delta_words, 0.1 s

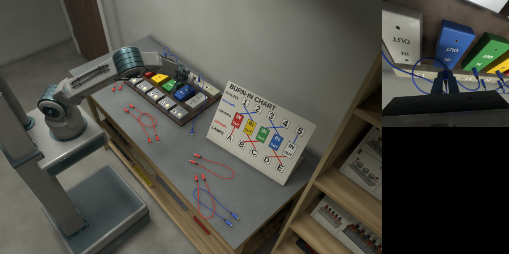R -20 1078 1250, 25 81 53, -90 0 43, 11. Base. Camera 1164, -1 75 66, 100 1 0

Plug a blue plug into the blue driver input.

R right 1 down 9 near 1 tipaway 0 close 11 B500500500
